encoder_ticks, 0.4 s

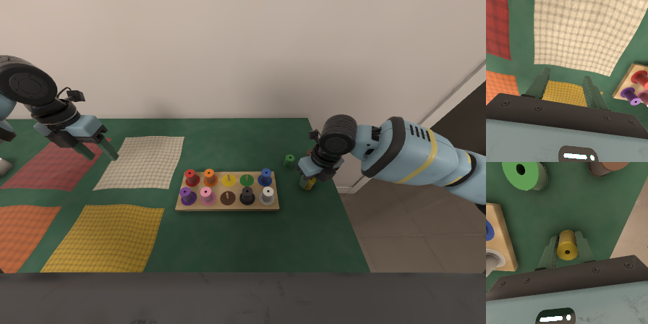R joints 99 47 -81 111 76 -89 44, 474 -214 20, 1 0 -100, 32 -95 0, 30. L joints 112 67 -78 102 89 -97 33, 495 400 131, 0 1 -100, -3 -100 -1, 59. Torso joints 383. Base. Head 0 52. Camera 198 0 479, 62 0 -79, 0 -100 0
3178,2580,1129,3305,2908,1030,2549,30,3328,2809,1161,3204,3056,945,2420,59,383,0,0,2048,2048,2639

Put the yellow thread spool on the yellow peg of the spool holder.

3179,2580,1131,3307,2910,1028,2550,25,3328,2809,1161,3204,3056,945,2420,59,383,0,0,2048,2049,2639
